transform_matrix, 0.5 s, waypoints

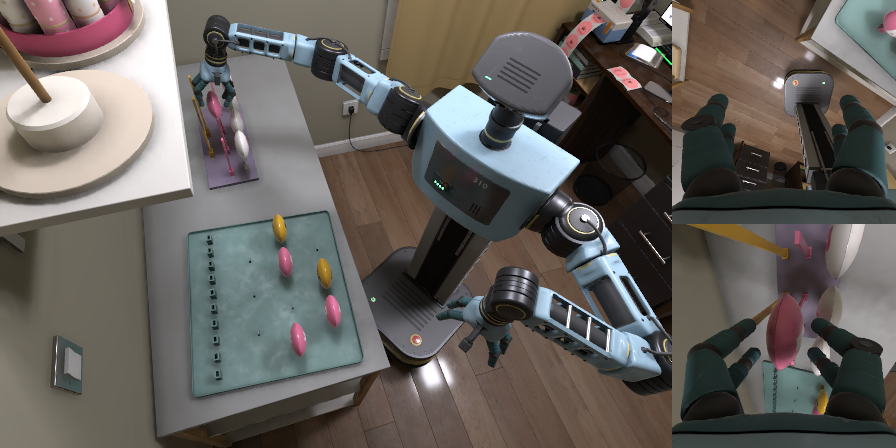R 304 -764 263, 23 -12 -96, -85 45 -26, 56, tips 19 -37 131, 19 36 131, -19 36 131, -19 -36 131. L 345 222 320, 0 0 -100, 0 -100 0, 112, tips 19 66 131, 19 -66 131, -19 -66 131, -19 66 131. Base. Camera 739 181 1157, -38 -35 -86, -72 70 3
right matrix: -0.468 -0.852 0.234 0.304 -0.884 0.453 -0.118 -0.764 -0.005 -0.262 -0.965 0.263; gripper: 0.056; thumb: 0.019 -0.037 0.131; index: 0.019 0.036 0.131; middle: -0.019 0.036 0.131; ring: -0.019 -0.036 0.131
left matrix: 1.000 0.001 -0.002 0.345 0.001 -1.000 0.000 0.222 -0.002 0.000 -1.000 0.320; gripper: 0.112; thumb: 0.019 0.066 0.131; index: 0.019 -0.066 0.131; middle: -0.019 -0.066 0.131; ring: -0.019 0.066 0.131
base: 0.000 0.000 0.000

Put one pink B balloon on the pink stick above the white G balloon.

right matrix: -0.493 -0.854 0.163 0.355 -0.870 0.481 -0.108 -0.591 0.014 -0.195 -0.981 0.271; gripper: 0.057; index: 0.019 0.037 0.131; ring: -0.019 -0.037 0.131
left matrix: 1.000 0.001 -0.003 0.345 0.001 -1.000 -0.001 0.222 -0.003 0.001 -1.000 0.320
